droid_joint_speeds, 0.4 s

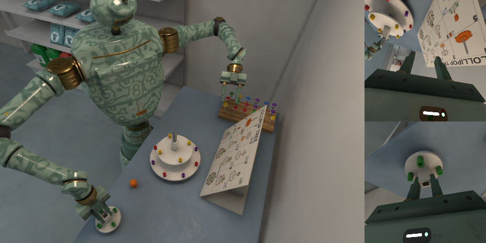R joints 86 65 -112 102 79 -50 45, 486 -352 63, 36 10 -93, -27 96 0, 25. L joints 101 91 -97 123 120 -53 -8, 434 316 285, 50 -54 -68, 73 69 -1, 50. Torso joints 399. Base. Camera 856 -257 892, -54 39 -74, 58 81 1

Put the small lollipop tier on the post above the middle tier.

[0.44, -0.14, 0.01, 0.27, 0.35, -0.50, 0.35, 1.00, 0.01, 0.00, 0.01, 0.00, 0.01, -0.01, 0.01, 0.55, -0.003, 0.000, 0.000, 0.000]
